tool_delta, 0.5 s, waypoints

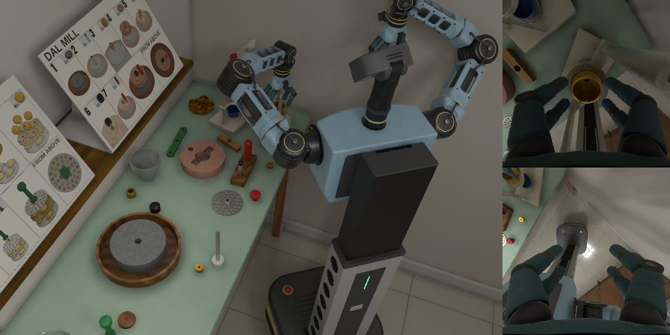R 486 965 1394, -1 100 0, 93 1 36, 65, tips 19 -41 131, 19 41 131, -19 40 131, -19 -41 131. L 158 1229 1473, 0 100 0, 92 0 39, 50, tips 19 33 131, 19 -33 131, -19 -33 131, -19 32 131. Base. Camera 1386, 3 73 68, 100 -4 0

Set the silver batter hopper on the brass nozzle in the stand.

R500500500500500500501t500500500i500500500m500500500r500501500 L479479389500500506561t500533500i500467500m500467500r500533500 B500500500
